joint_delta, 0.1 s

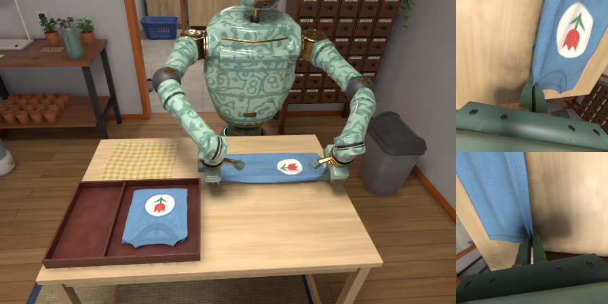R joints 102 19 -113 57 -99 109 -91, 548 -176 785, -41 0 -91, 91 0 -41, 6. L joints 91 24 -86 55 140 -128 -11, 559 215 789, -40 0 -91, -91 0 40, 4. Torso joints 206. Base. Camera 1326 -186 1479, -80 6 -60, 6 100 2

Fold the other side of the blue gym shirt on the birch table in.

R498499502494500496497501 L499494501487496499494496 B500500500
